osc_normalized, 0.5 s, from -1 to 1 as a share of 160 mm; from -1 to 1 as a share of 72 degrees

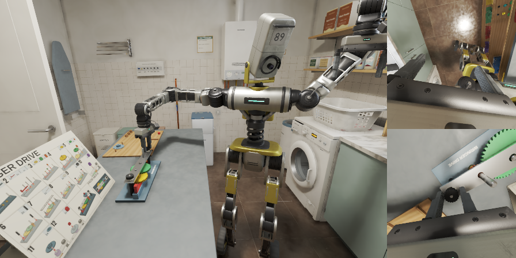R 342 -513 107, 0 0 -100, 100 5 0, 36. L 229 332 465, 0 0 -100, 0 -100 0, 110. Base. Camera 1071 85 507, -87 -39 -32, -40 92 -3

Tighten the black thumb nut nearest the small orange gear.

[0.000, 0.000, 0.000, 0.000, -0.001, 0.821, 0.35, 0.000, 0.000, 0.000, 0.000, 0.000, 0.000, -1.00, 0.000, 0.000, 0.000]
